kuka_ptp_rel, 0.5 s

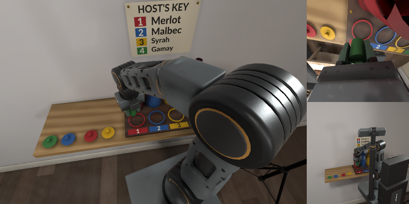R joints -17 -5 126 0 55 7, 374 95 118, 6 2 -100, 18 -98 0, 35. Torso joints 369. Base. Camera 11 139 592, 59 -23 -77, -36 -93 0

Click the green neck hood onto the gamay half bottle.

PTP_REL {A1 14.68, A2 -18.71, A3 5.44, A4 -0.09, A5 8.13, A6 -3.87}
GRIP(0.0)
